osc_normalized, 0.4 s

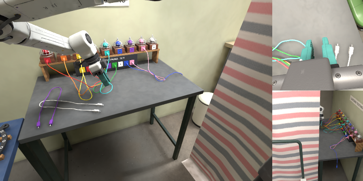R 608 79 931, -11 -36 -93, -96 28 0, 22. Base. Camera -33 187 1309, 76 -33 -56, -39 -92 1

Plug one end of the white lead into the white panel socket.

[-0.191, 0.308, -0.261, 0.005, -0.002, -0.320, 0.54, 0.000, 0.000, 0.000]
